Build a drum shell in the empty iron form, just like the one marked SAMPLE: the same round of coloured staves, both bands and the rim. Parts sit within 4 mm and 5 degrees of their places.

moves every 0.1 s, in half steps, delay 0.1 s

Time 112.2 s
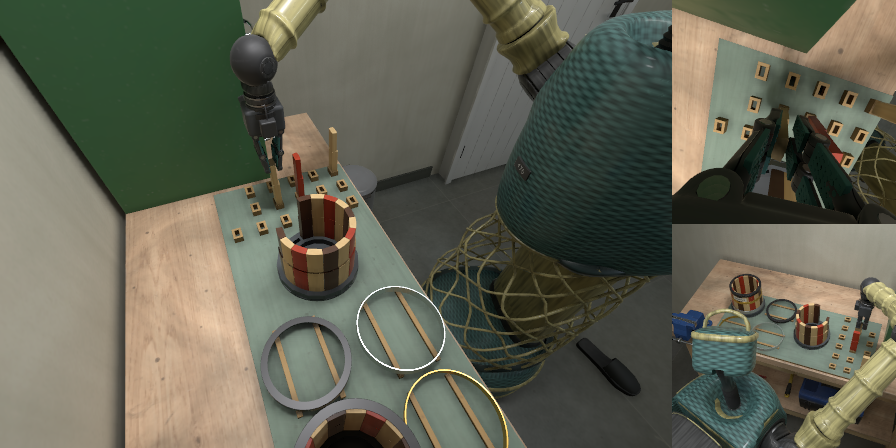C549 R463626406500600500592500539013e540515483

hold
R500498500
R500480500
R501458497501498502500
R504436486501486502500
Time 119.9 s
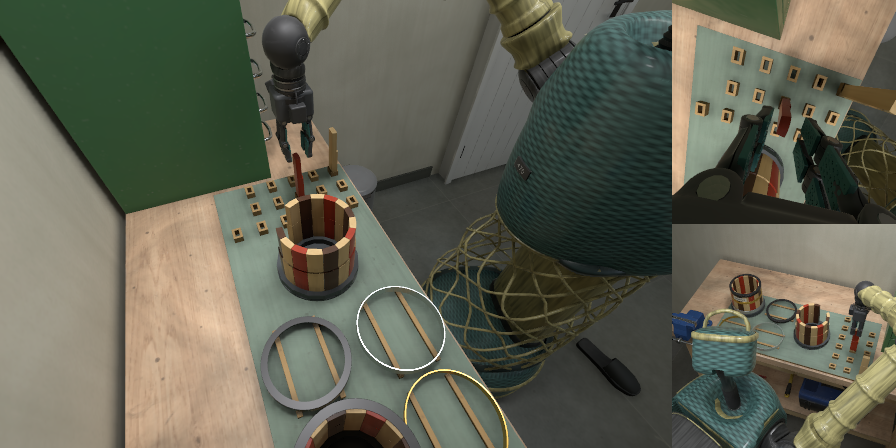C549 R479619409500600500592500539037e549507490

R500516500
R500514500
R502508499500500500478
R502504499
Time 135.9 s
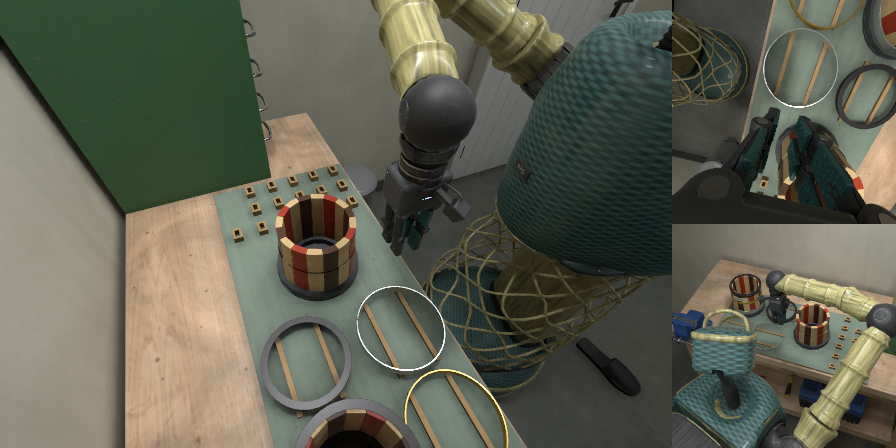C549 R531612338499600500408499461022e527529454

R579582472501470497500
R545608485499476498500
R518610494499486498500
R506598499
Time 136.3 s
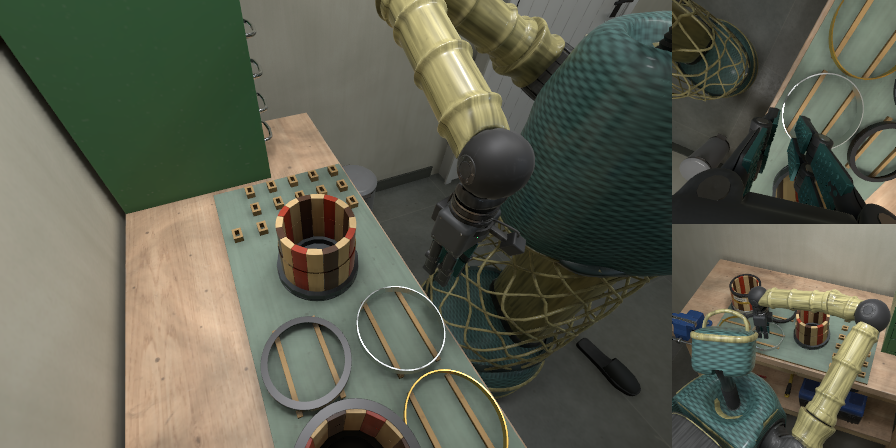C549 R551627331499600501420500441022e525535443

R502576499
R500550500
R500522500
hold
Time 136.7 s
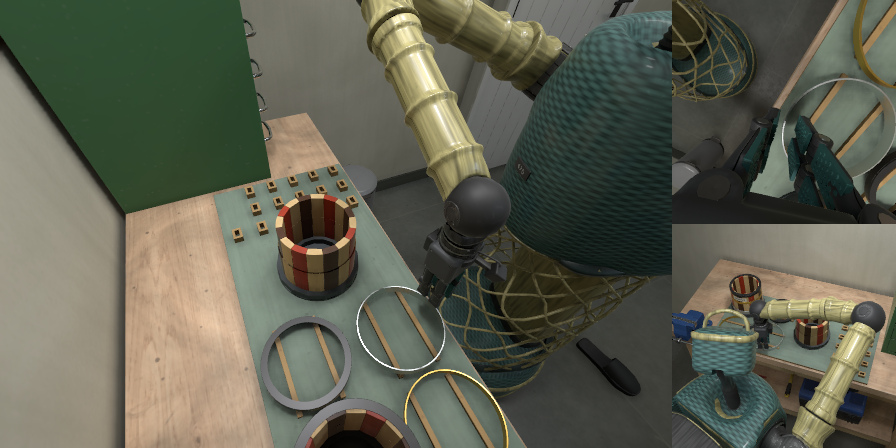C549 R552644330500600500421500439022e522543438

hold
R497512499
R496528498
R496536498
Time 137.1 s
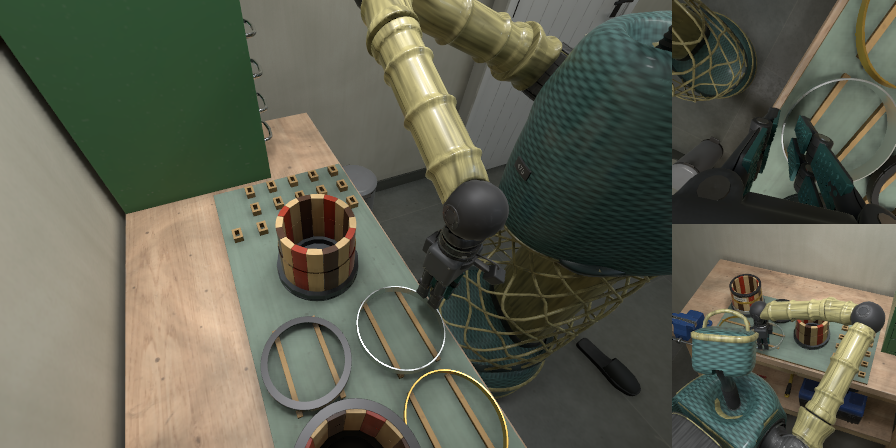C549 R552646330500600500421500439022e521544438

R499536498
R500526500
R500516500498500501478
hold
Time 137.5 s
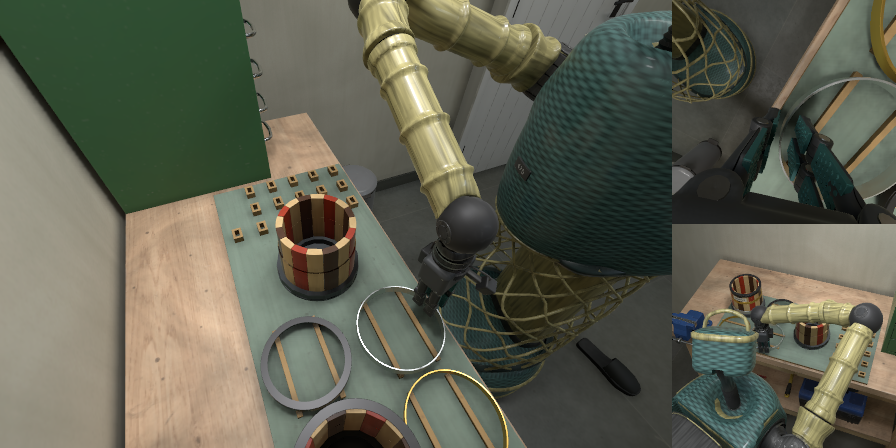C549 R551653330500600500421500439022e520547436

hold
hold
R500496500
R500474500
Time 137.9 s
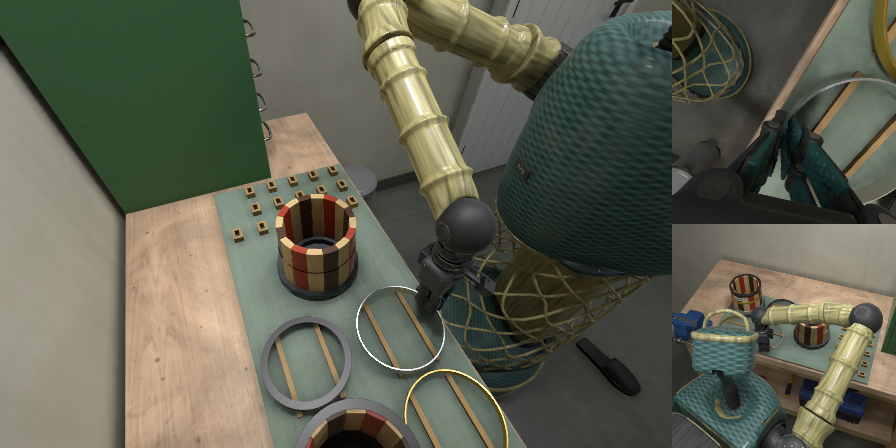C549 R551654330500600500421500439005e520548436

R500446500
R500414500
R501390502
R502376499500500500500
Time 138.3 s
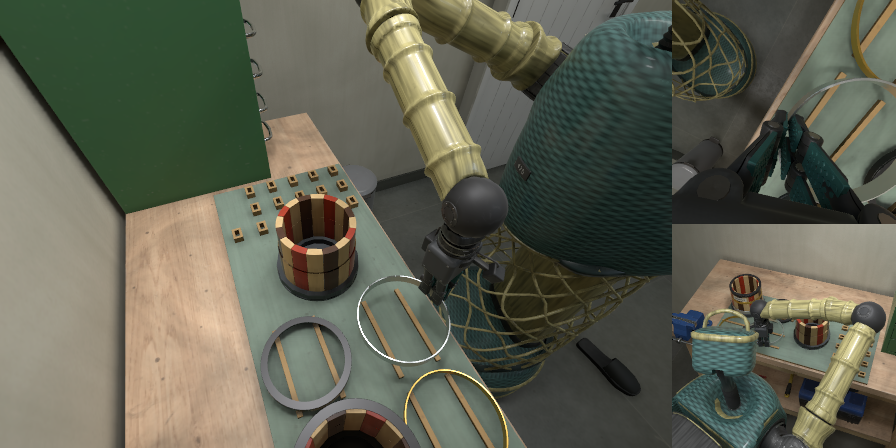C549 R551640330500600500421500439005e522543439

R500372500502500499500
R492374507
R479384519
R449422547502500499500
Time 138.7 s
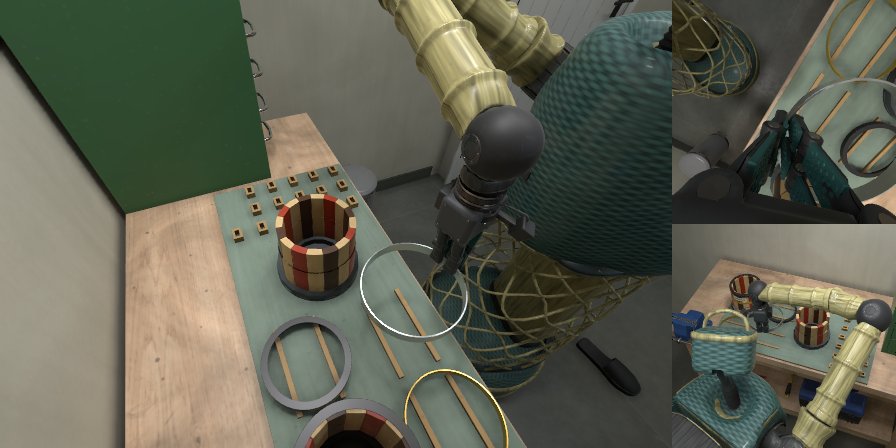C549 R550614331501600500421501439005e526532445

R419464571
R403490583
R402498586502500499500
R406500585
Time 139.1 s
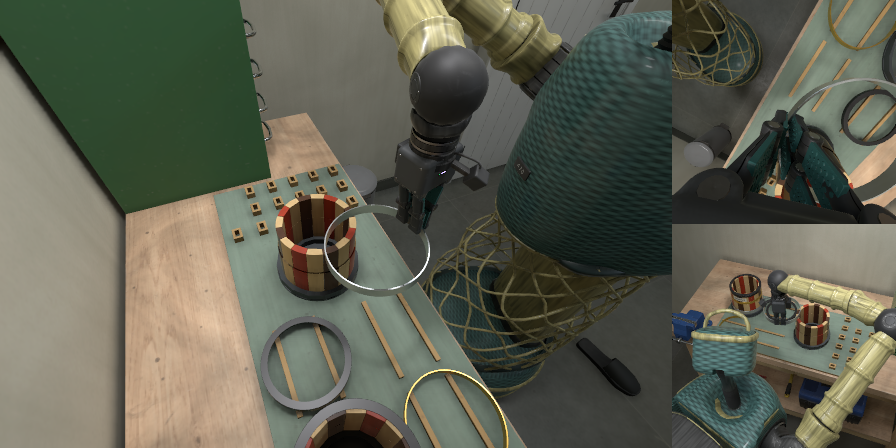C549 R533606346502600501421502439005e526531462

R405500584
R413506577
R426514564
R451524543501500502500
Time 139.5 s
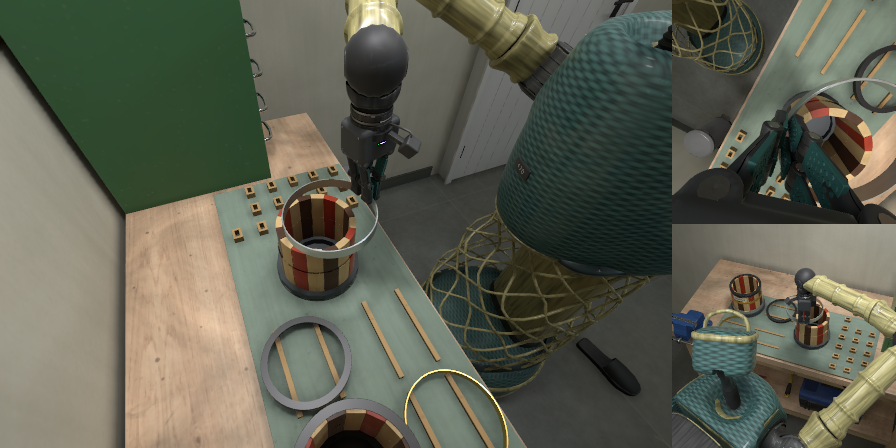C549 R514607364503600502421503438005e525537480

R470528524
R487520510
hold
hold
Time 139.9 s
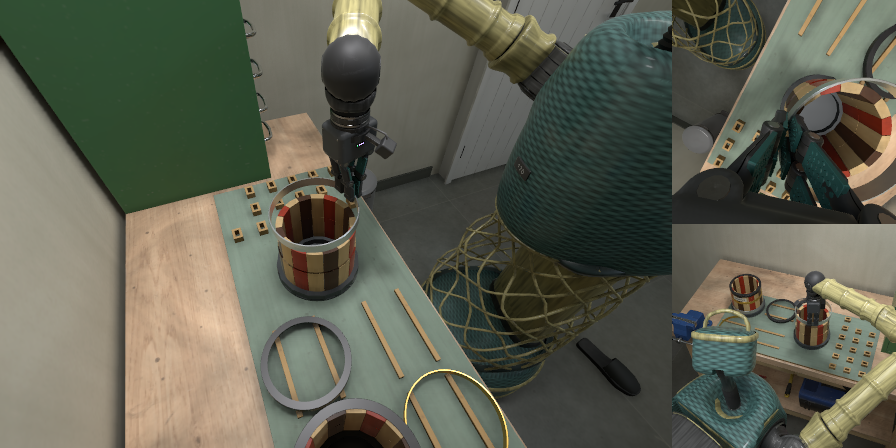C549 R509612368503600502421504439005e525540486

hold
hold
R499504498
R499508498499500498500
R501510497
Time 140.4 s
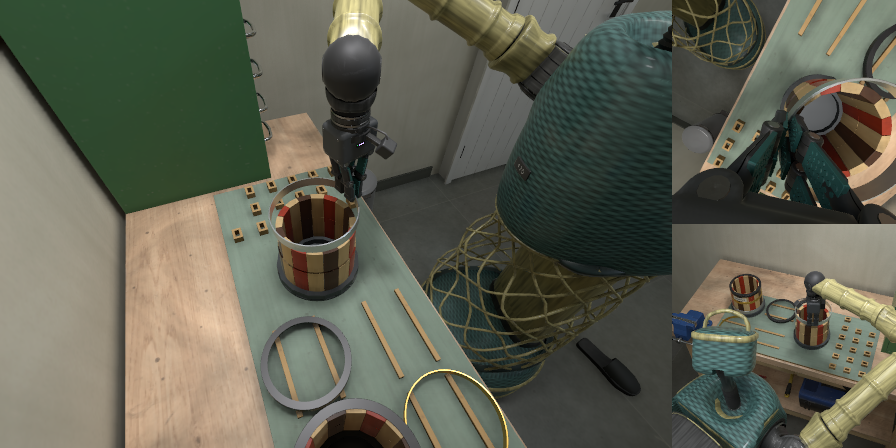C549 R509612368502600502421503439005e525541486

R501508497
R502508499
R502508499
R501506502
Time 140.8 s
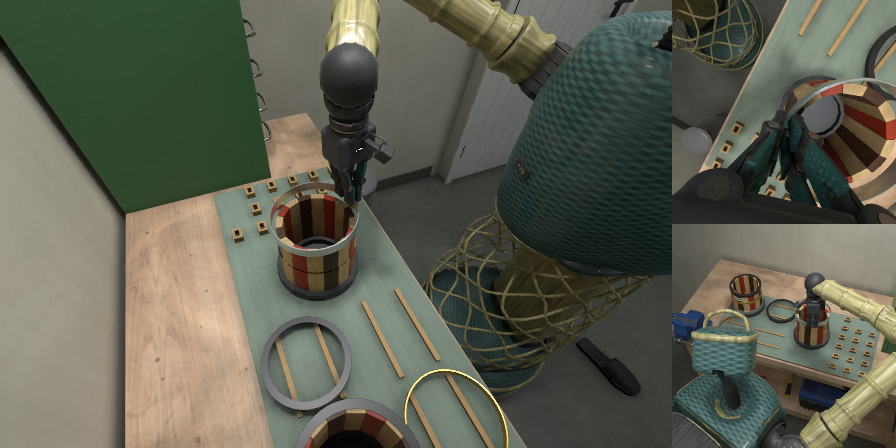C549 R509614368504600502421504438005e524542485

R502504503
R504504502
R505506501499500503500
R504508502496500505500
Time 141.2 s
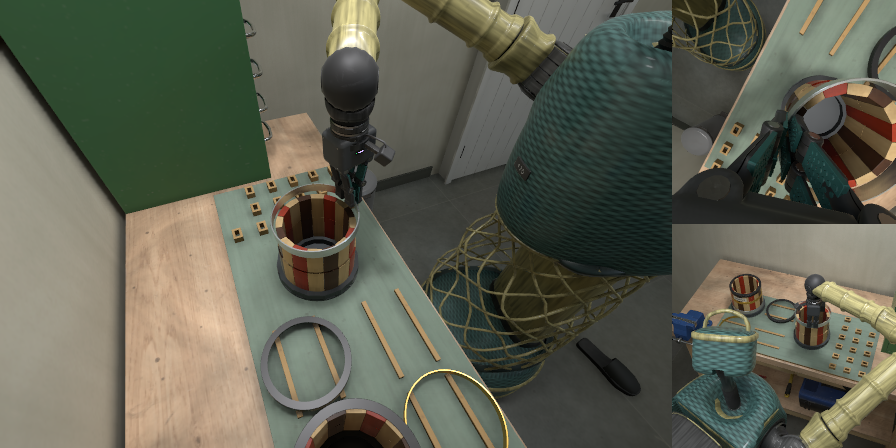C549 R509616368504600502421504439005e524542486

R503508501494500506500
R501508502494500506500
R502506499497500506500
R502506499497500506500
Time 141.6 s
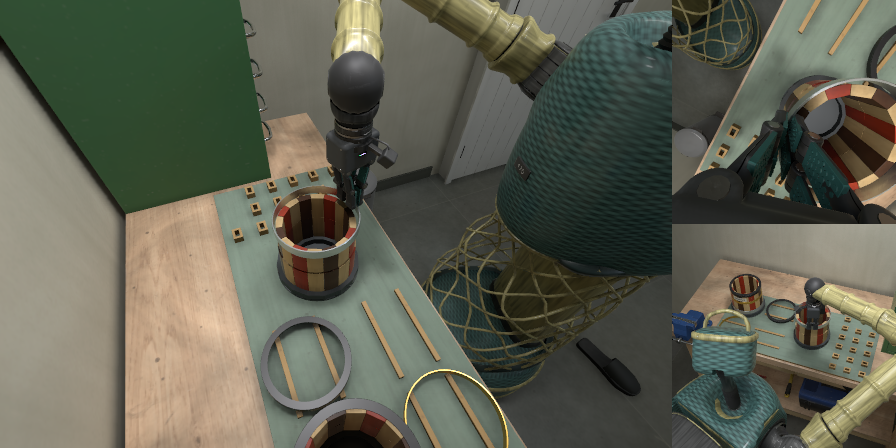C549 R510618369500600499421500438005e524543488

R502504499
R500504500
R499504498
hold
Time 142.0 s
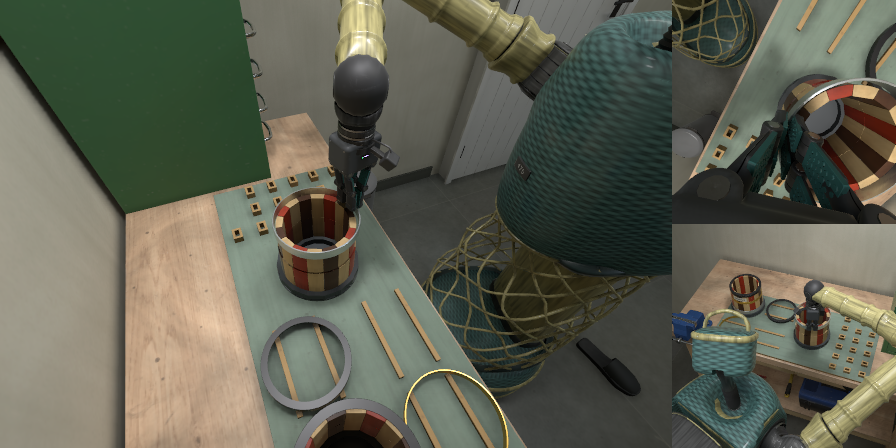C549 R510619369498600498421497438005e524543488

hold
hold
R500498500500500500510
hold
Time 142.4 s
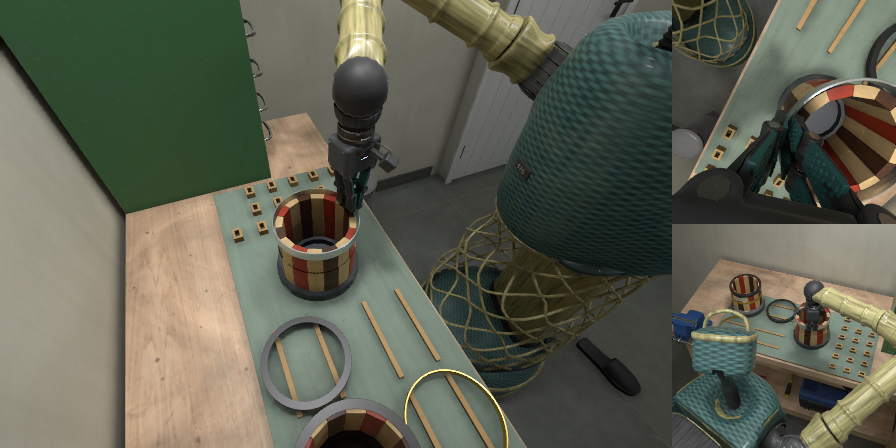C549 R510620369498600498421497439005e524543488

hold
hold
hold
hold
hold
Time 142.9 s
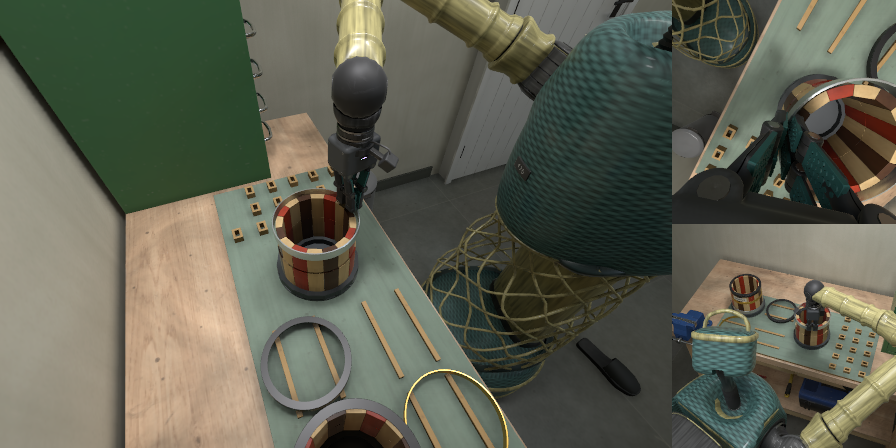C549 R510620369498600498421498439005e524543488

hold
R502498499500500500506
R508478490
R518454475
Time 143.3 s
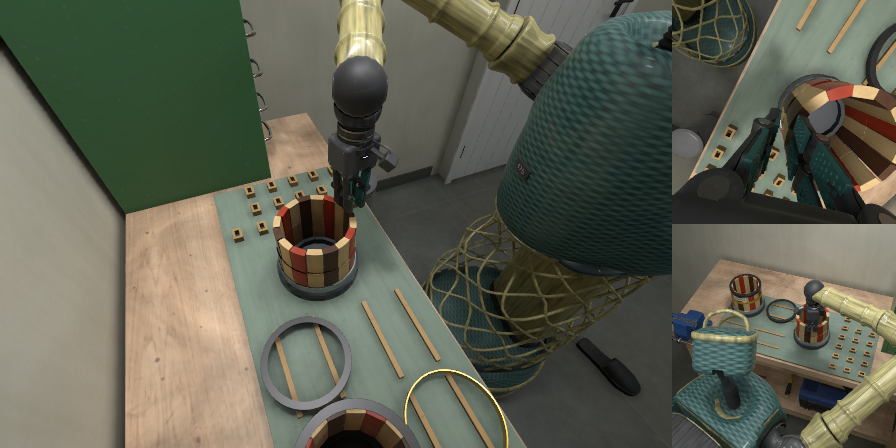C549 R510620369498600498421497439022e524543488

R540454446
R563474418
R574492401
R574498398
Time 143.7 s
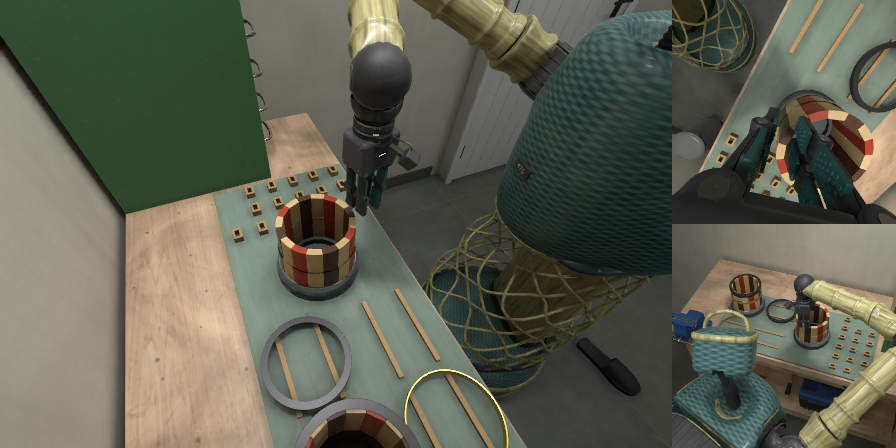C549 R518612358498600498421497439022e525537478

R576498401
R575498402499500498500
R574500401
R575502400
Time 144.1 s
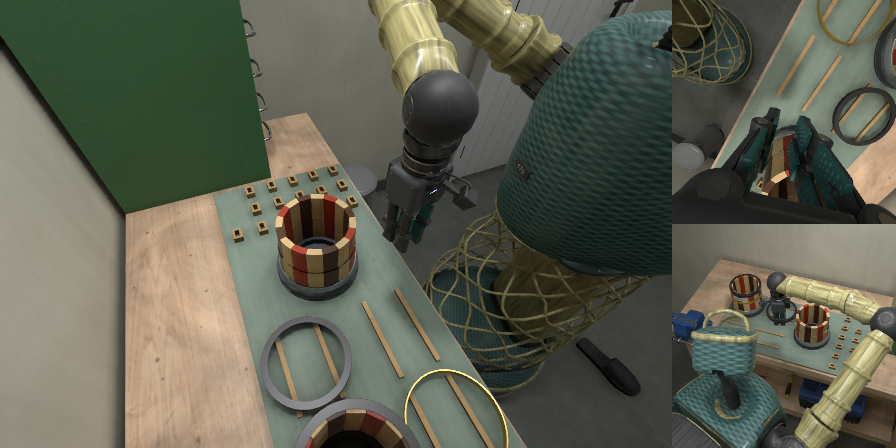C549 R534611337498600499421498439022e525533456

R575500400
R576498401500500500500
R575500402
R574502401499500498500
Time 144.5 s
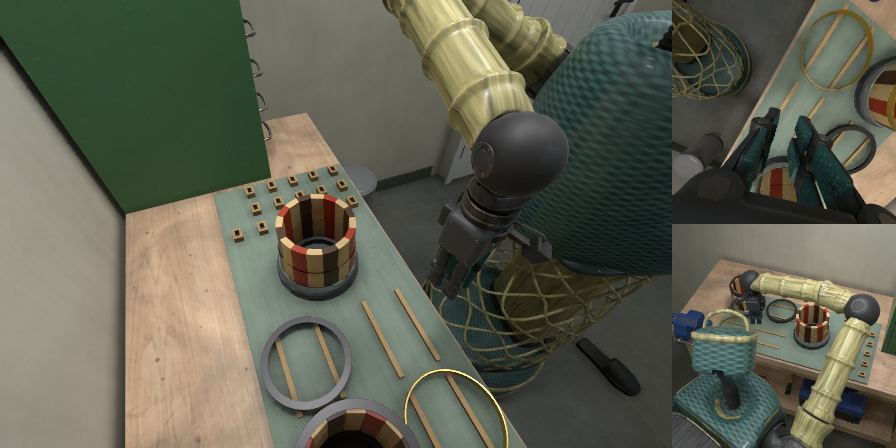C549 R550611315499600500421499439022e529531432

R571514404
R568534411
R553568432
R530598457499500498500
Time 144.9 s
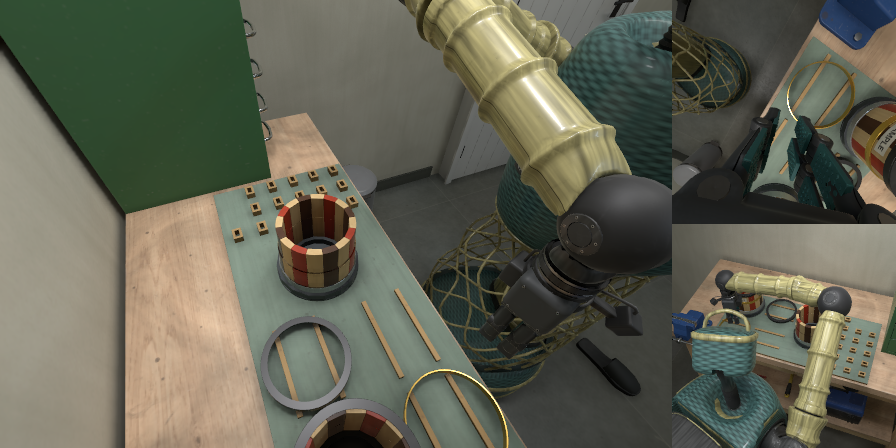C549 R565615294499600500421500439022e536533409

R510608482
R501602497
R499586503
R501566502
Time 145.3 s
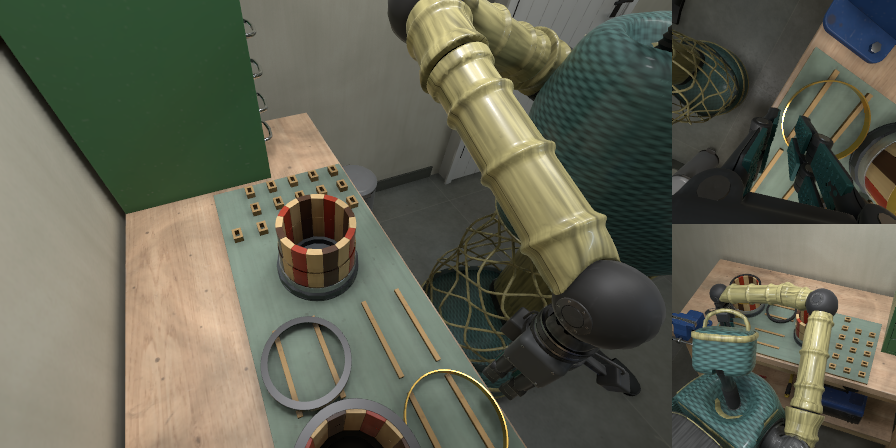C549 R569636288500600500421500439022e535544399

R498538501
R498514501
hold
hold
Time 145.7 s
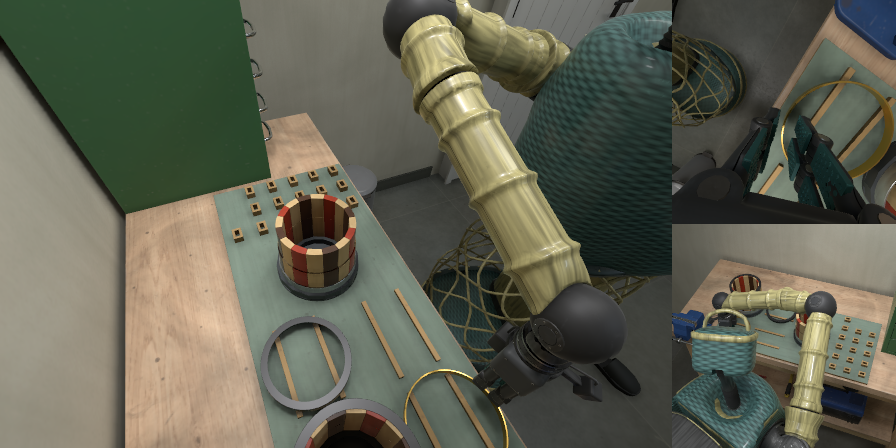C549 R569646289500600500421500439022e534548397

R497514499
R496528500501500502500
R496534500
R498532501e501510490
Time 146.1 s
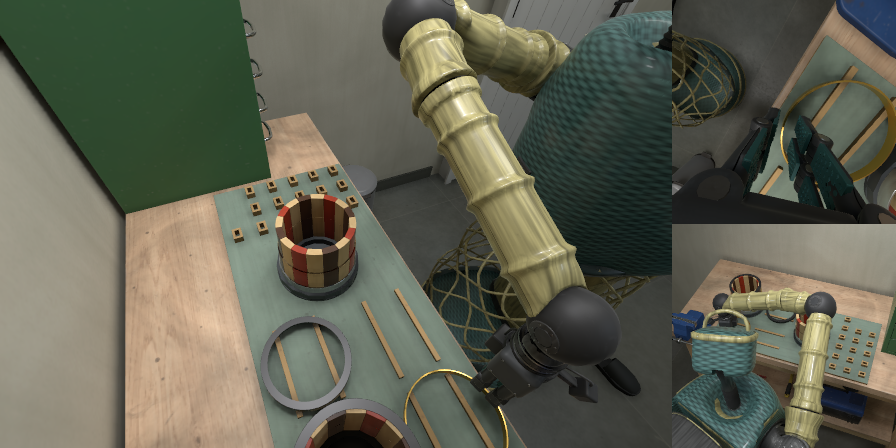C549 R569649289500600500421500439022e534549396

R500526500e500508493
R500516500500500500478e500506496
R500508500e500502500
hold
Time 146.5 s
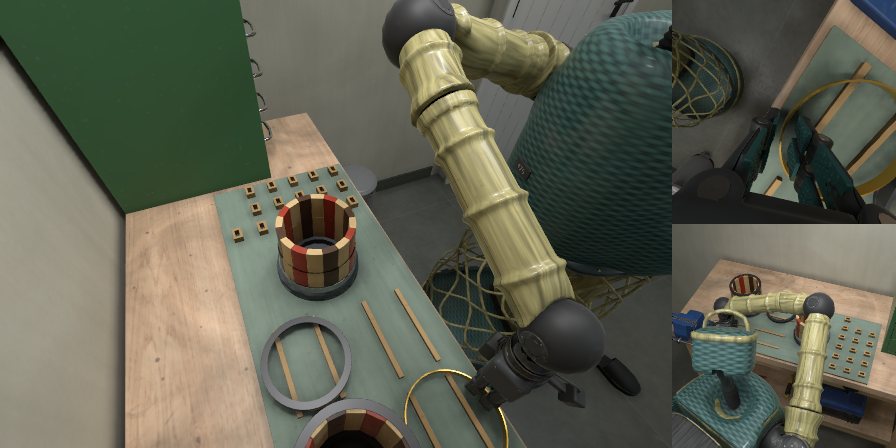C549 R568654289500600500421500439021e534551395

hold
R501494502
R501474502
R500446500
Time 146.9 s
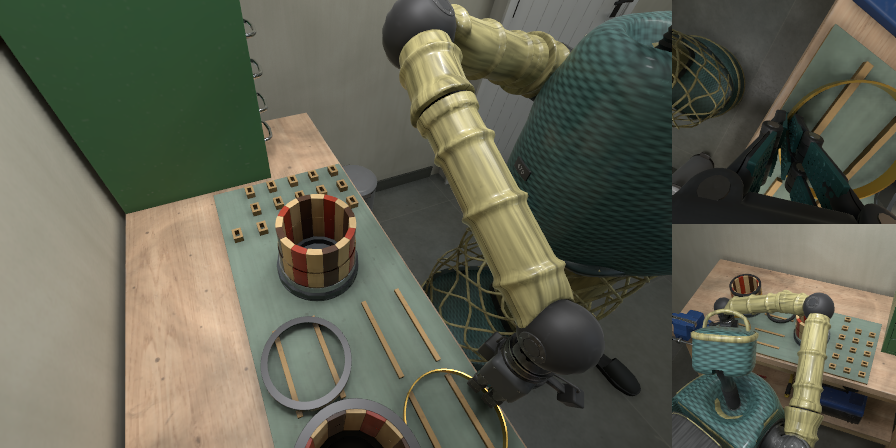C549 R568654289500600500421500439006e534551395

R500414500
R500390500
R500376500
R499374503500500500500e515444526
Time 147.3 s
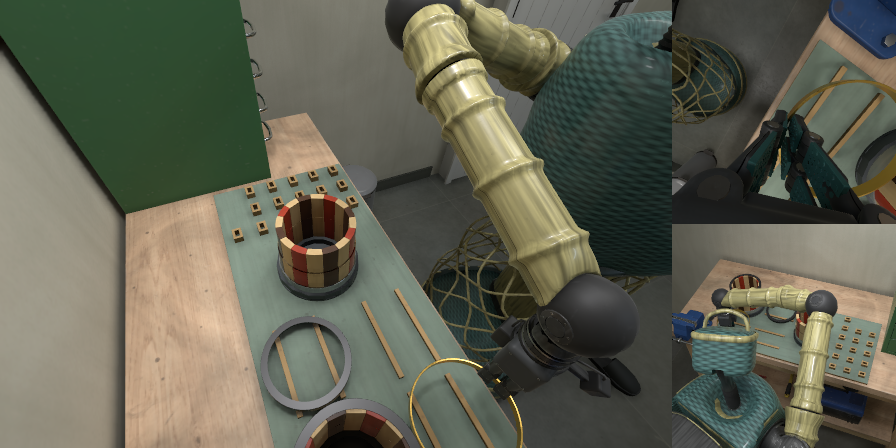C549 R568637289500600500421500439005e535544399

R494376510e512446532
R482386525e505454544
R456426556e485470569
R433468586501500497500e467486594
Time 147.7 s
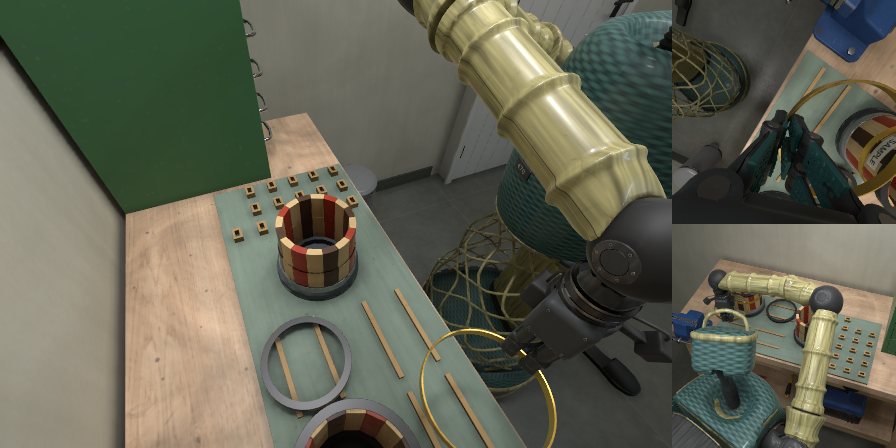C549 R567611291500600500421500439005e537533406

R420492601
R419498603
R421502602
R421502602503500501500
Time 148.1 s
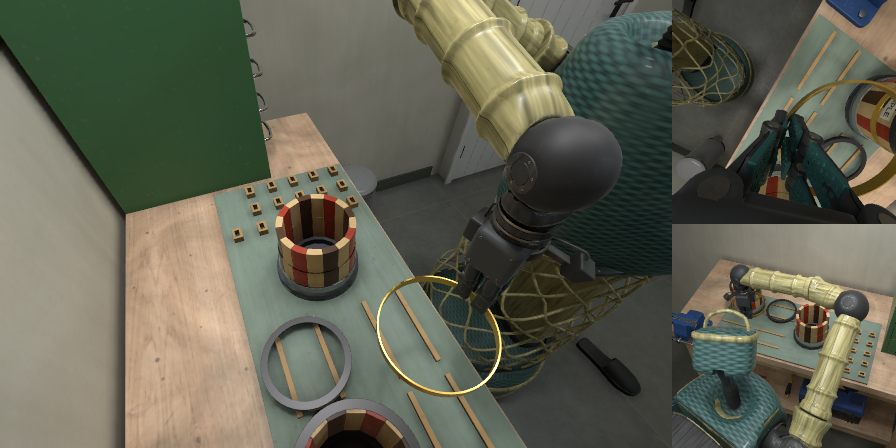C549 R551607311501600500421501439005e530532428

R419502603
R419500603
R420500605
R422500604
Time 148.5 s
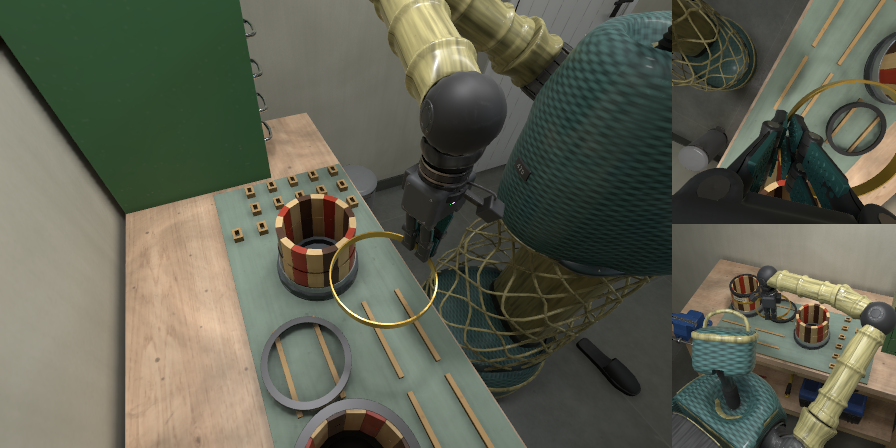C549 R535607333502600501421502439005e525534452

R421502602
R422502600502500499500
R430506590
R443514576
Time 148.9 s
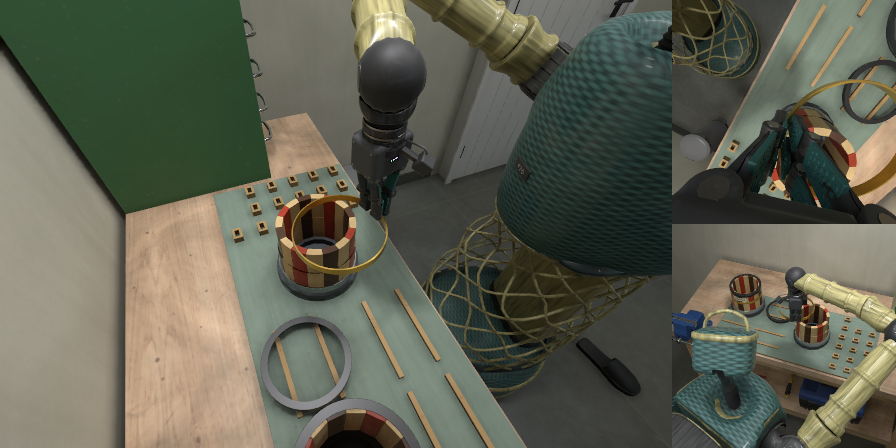C549 R518607355502600501421502438005e524538474

R459524552
R476528530
R490520511
R497508502
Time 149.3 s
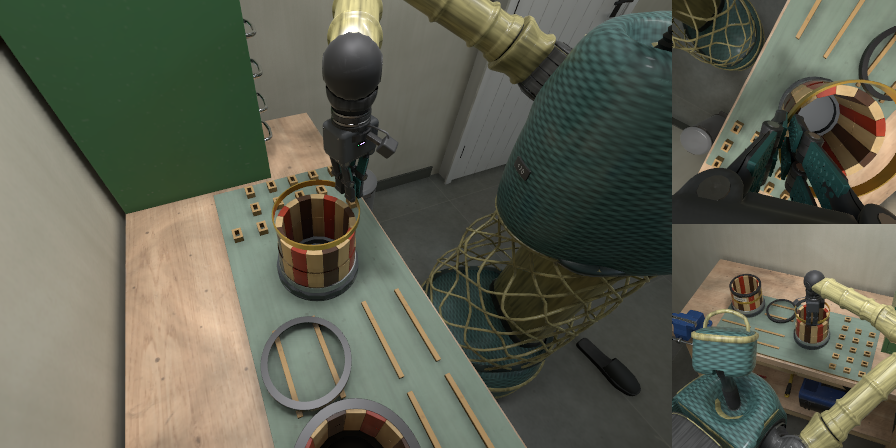C549 R509611367503600501421503438005e524542486

hold
hold
hold
R499502498
R499506498
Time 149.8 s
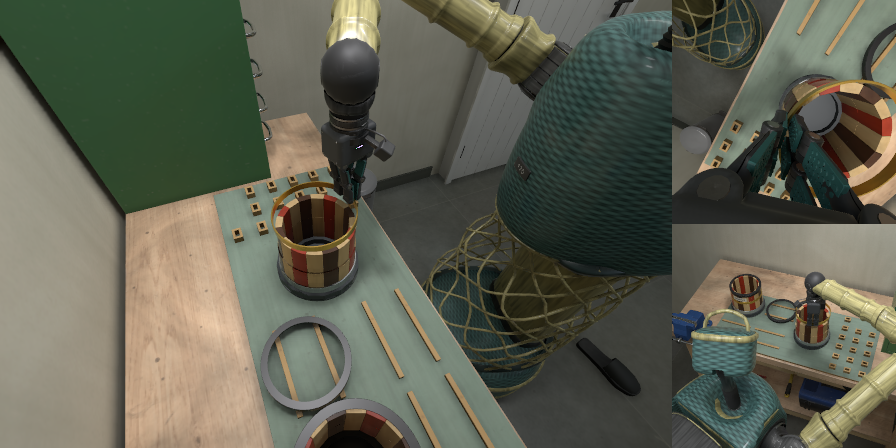C549 R508613368502600501421503438005e524542486

R499510498502500499500
R501510497
R502508499
R503508501
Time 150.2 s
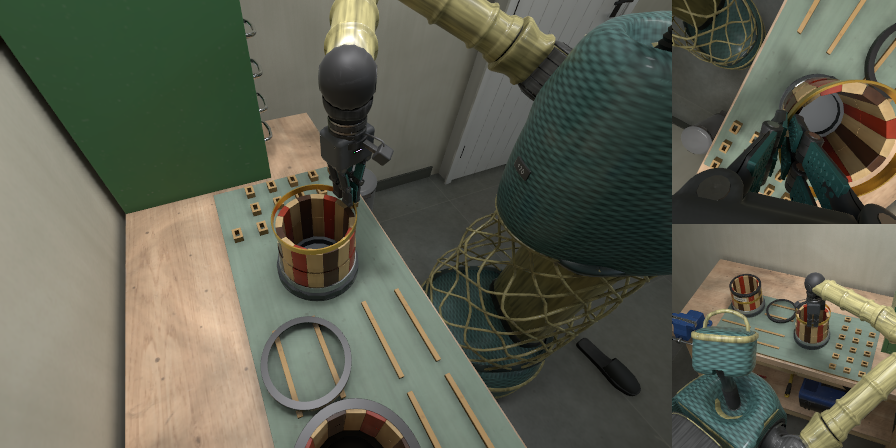C549 R508615368503600502421504439005e523543485

R503506501
R504506502
R504504502499500503500
R504506502496500505500
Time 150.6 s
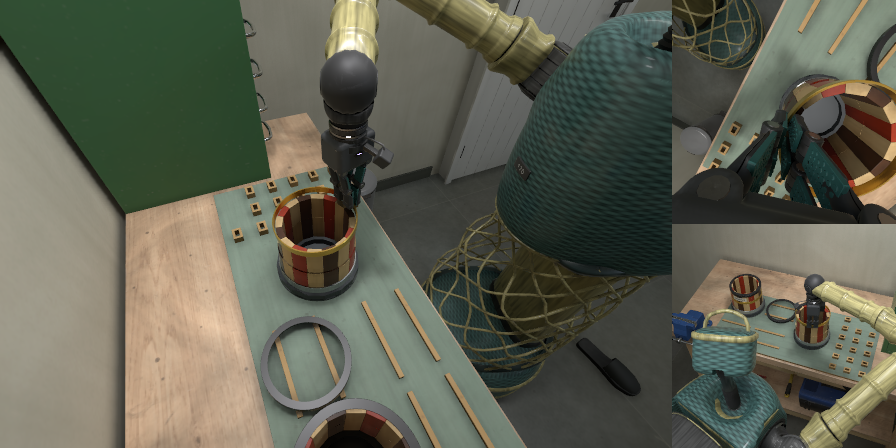C549 R508617368503600502421504438005e523544485

R504508502494500506500
R503510501496500505500
R500508500496500505500
R502506499496500505500
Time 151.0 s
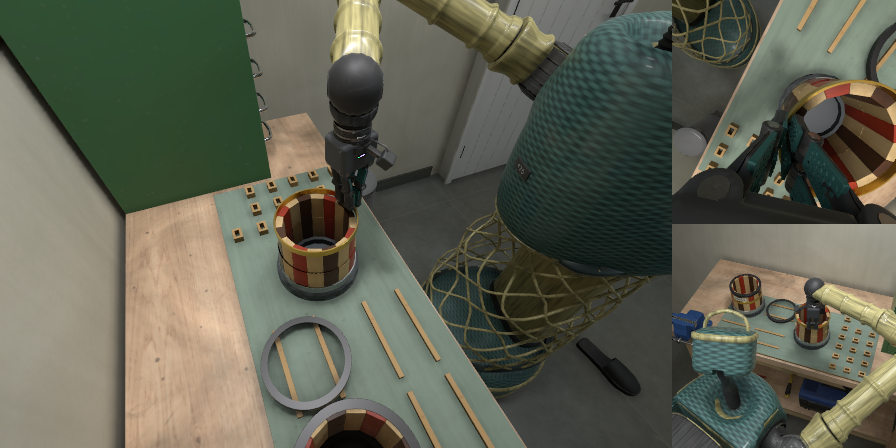C549 R509618369500600500421500438005e523544487

R502504499
R500502500499500503500
hold
hold
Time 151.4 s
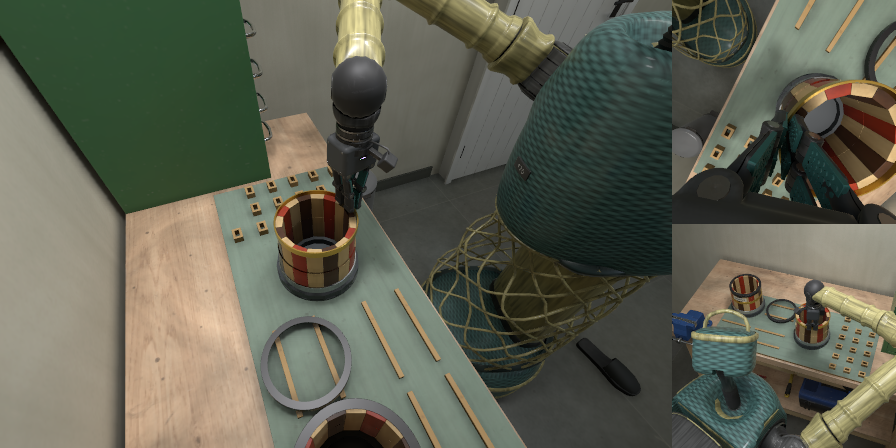C549 R509620368497600498421497438005e523545488

R502498499500500500510
hold
hold
R500500500
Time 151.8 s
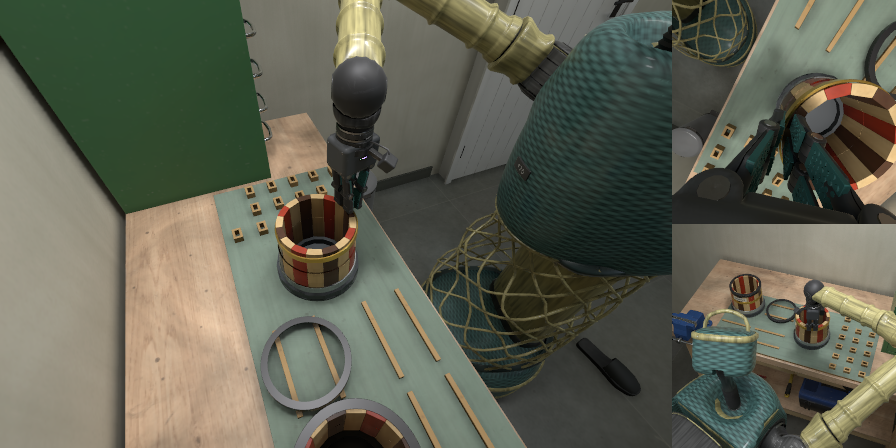C549 R509620368498600498421497438016e523545488

R500500500498500501513
R499482491
R499456475
R498452441502500499500
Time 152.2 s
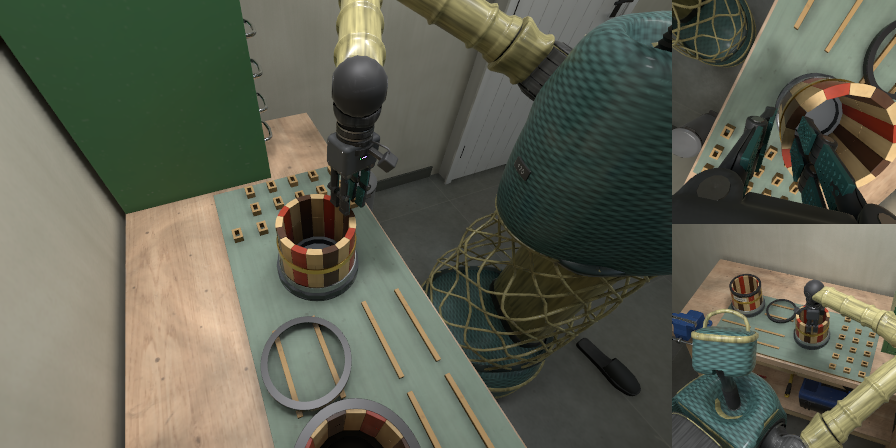C549 R509618368497600497421496438029e524544488

R495470405
R494490383
R493498379
R494500380500500500500
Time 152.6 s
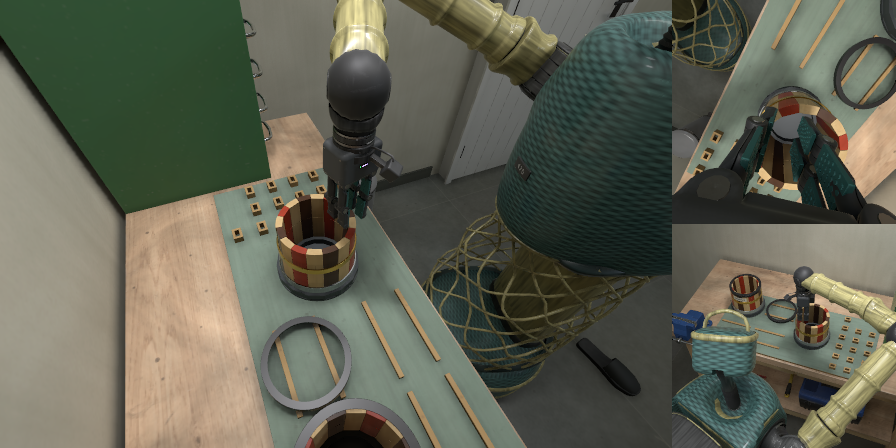C549 R508611353498600498421497438029e522541470

R494500380500500500500
R492516384500500500500
R493538393500500500500
R494570420500500500500
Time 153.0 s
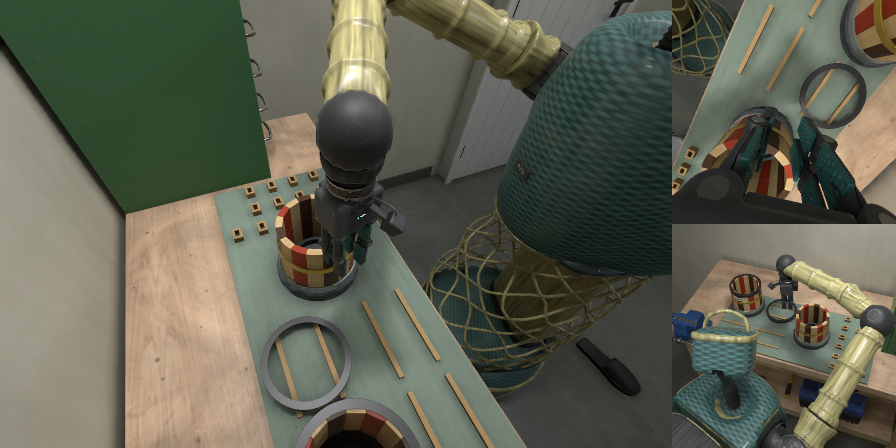C549 R506612325499600500421499439029e521543444

R497598451500500500500
R498608478
R500600496
R501582502
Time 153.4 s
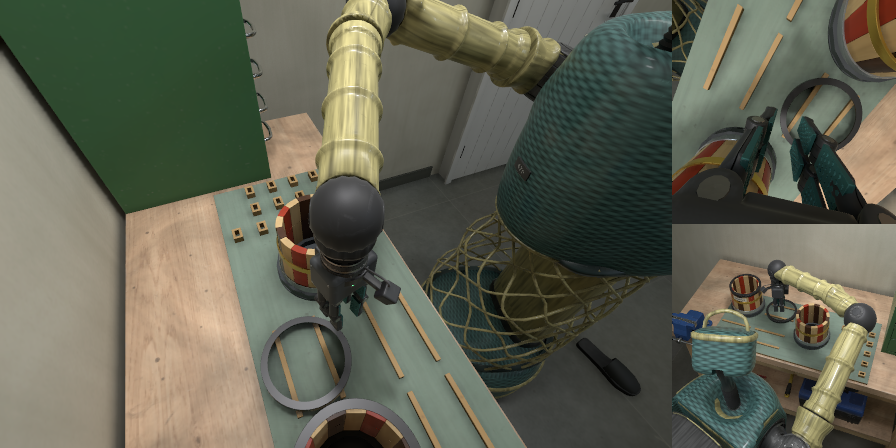C549 R505631312500600501421501439029e519554430

R501564502
R500540500
R500516500
hold
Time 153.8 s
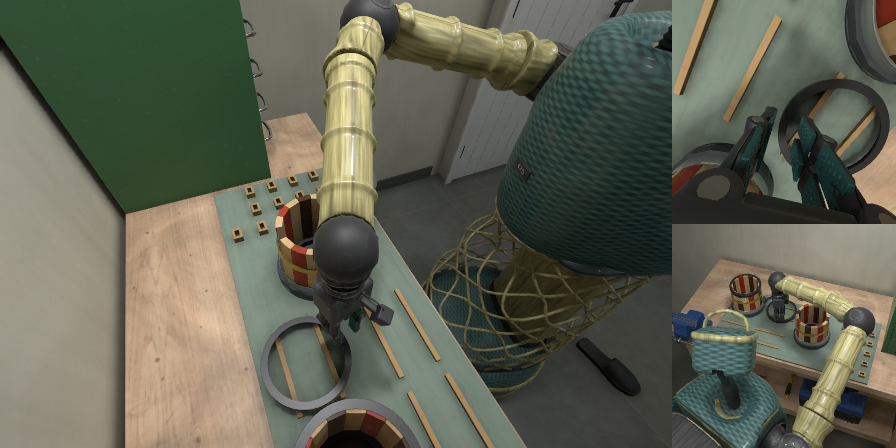C549 R505645312500600500421500438029e517560429

hold
R498514501
R496528500
R496534500
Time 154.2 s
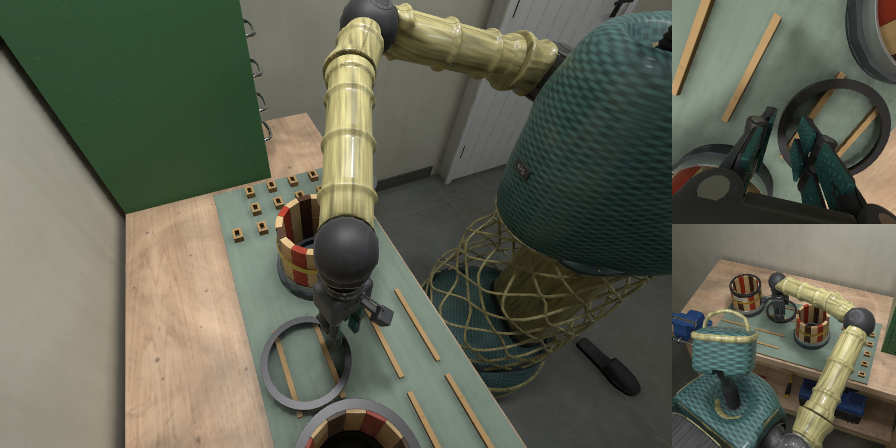C549 R505646312499600500421500439029e517561429

R498532501
R500526500
R502516499500500500471
hold
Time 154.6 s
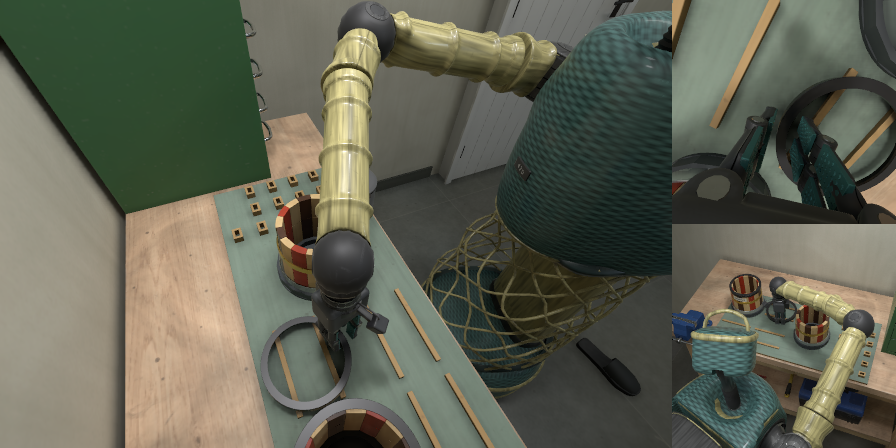C549 R504653312500600500421500439029e516565428

hold
hold
R500496500
R500476500
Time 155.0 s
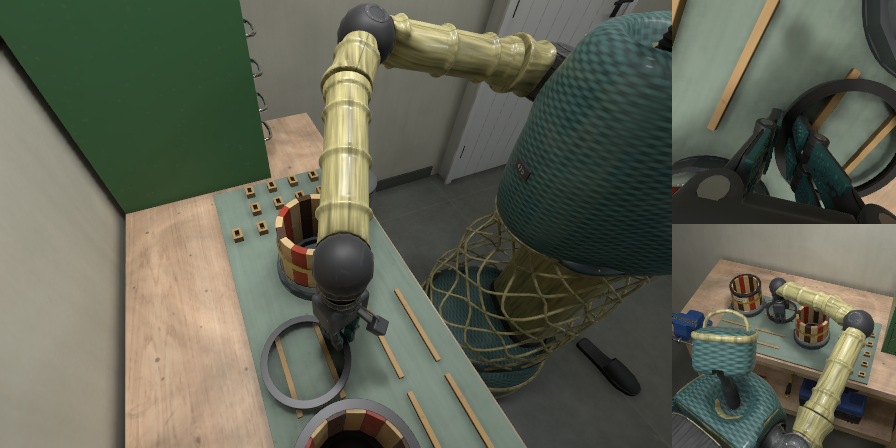C549 R505654312500600500421500439016e516565428

R500448500
R500418500
R501396502
R500382500501500497500
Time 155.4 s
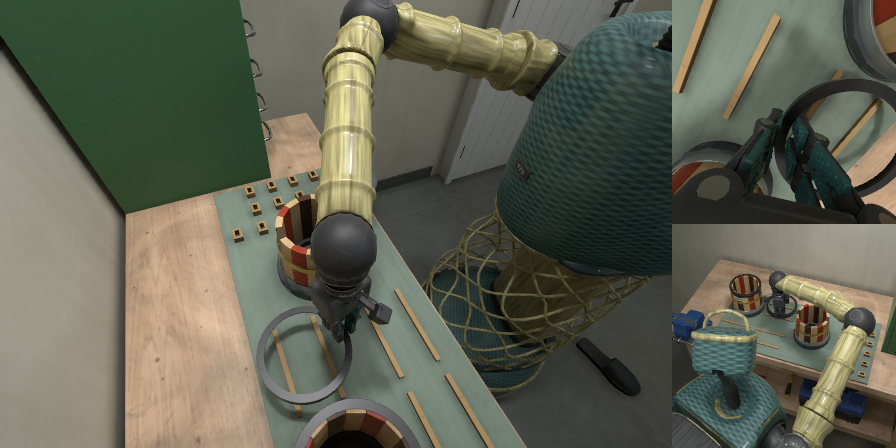C549 R504641312500600500421500438016e517560429

R501376502502500496500
R502378508502500496500
R502386522
R503422563503500498500
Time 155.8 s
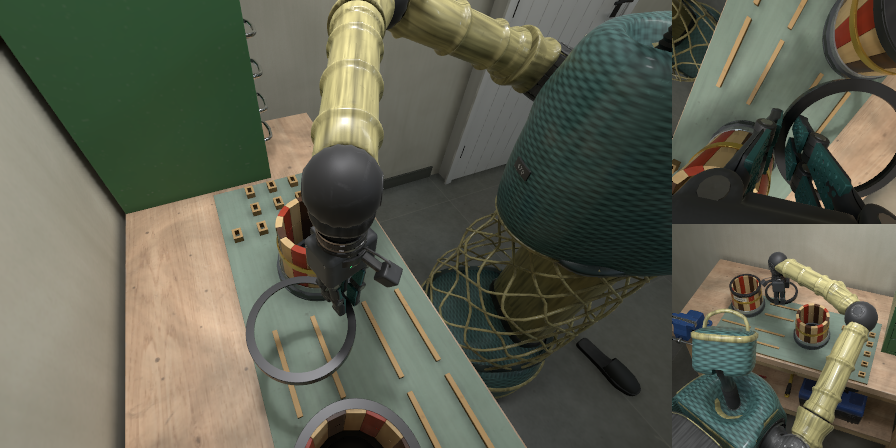C549 R505615314502600501421502439016e521549431

R503460603
R503488624502500496500
R504498628
R506502624504500495500
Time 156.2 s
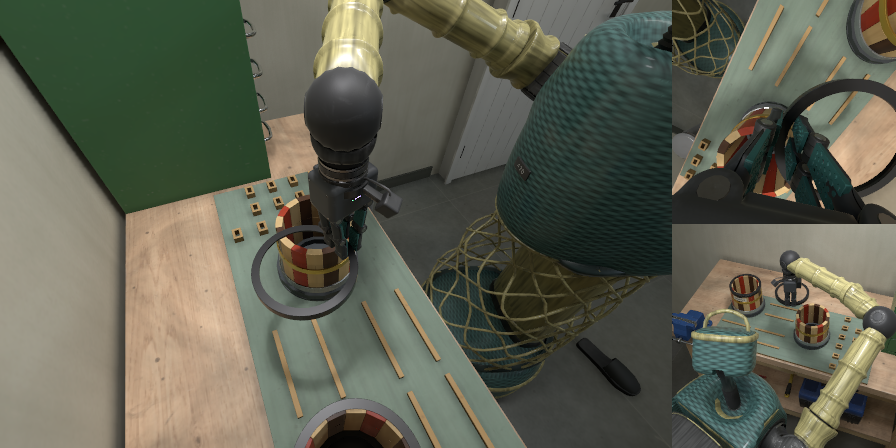C549 R505607335503600502421504439016e521542450

R507504621
R505508611
R502516594
R501526564
